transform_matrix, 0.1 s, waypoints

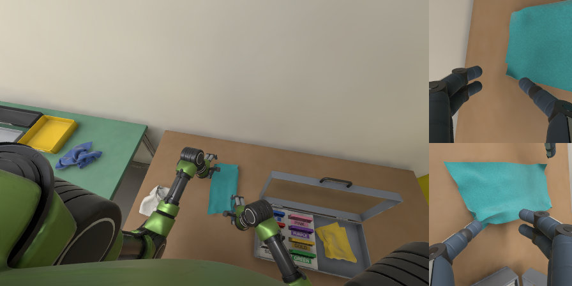R 296 -38 929, 51 31 -80, 85 -5 53, 50, tips 0 -34 145, 12 33 147, -12 33 147. L 484 95 935, 60 -28 -75, -79 -10 -60, 50, tips 0 34 145, 12 -33 147, -12 -33 147. Base. Camera 99 13 1775, 52 10 -85, 19 -98 0
right matrix: -0.124 0.849 0.514 0.296 0.948 -0.051 0.314 -0.038 0.293 0.526 -0.798 0.929; gripper: 0.050; thumb: 0.000 -0.034 0.145; index: 0.012 0.033 0.147; middle: -0.012 0.033 0.147
left matrix: -0.096 -0.792 0.603 0.484 -0.956 -0.096 -0.277 0.095 0.277 -0.603 -0.748 0.935; gripper: 0.050; thumb: 0.000 0.034 0.145; index: 0.012 -0.033 0.147; middle: -0.012 -0.033 0.147
base: 0.000 0.000 0.000

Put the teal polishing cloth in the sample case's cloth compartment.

right matrix: -0.351 0.786 0.509 0.300 0.907 0.152 0.393 -0.031 0.231 0.600 -0.766 0.928; thumb: 0.000 -0.035 0.145
left matrix: -0.313 -0.735 0.602 0.479 -0.926 0.096 -0.364 0.098 0.210 -0.671 -0.711 0.937; thumb: 0.000 0.035 0.146
